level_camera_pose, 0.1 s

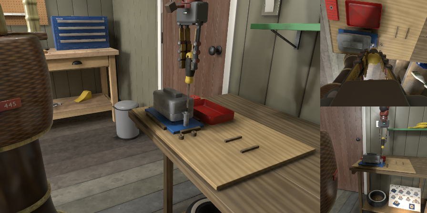R 96 125 755, 0 100 0, 59 0 -81, 31. Base. Camera 377, 0 34 94, 100 0 0
R524531439500600500559500419031 B500500500

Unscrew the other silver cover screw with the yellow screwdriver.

R524531438500600500512500401021
